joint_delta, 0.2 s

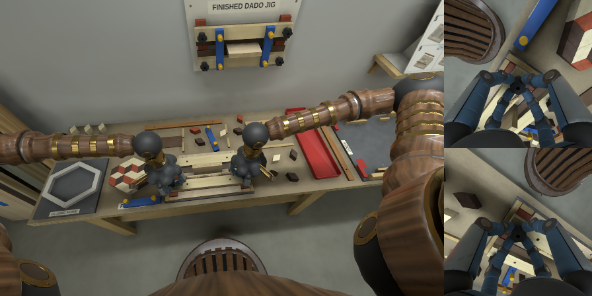R joints 48 85 -119 135 65 -73 13, 437 -152 55, 0 0 -100, 20 98 0, 29, tips 0 -25 177, 25 0 178, 0 24 178, -24 0 178. L joints 52 81 -117 134 64 -78 -14, 440 167 56, 0 0 -100, 18 98 -1, 29, tips 0 24 177, 24 0 177, 0 -24 178, -25 0 178. Torso joints 444. Base. Camera 107 -9 786, 55 -7 -83, -13 -99 0

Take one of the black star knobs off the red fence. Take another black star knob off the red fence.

R478541477500511546265485t500507497i489500494m501488494r512501494 L521451522499484445737485t500492496i489499495m498512494r512500493 B500500500
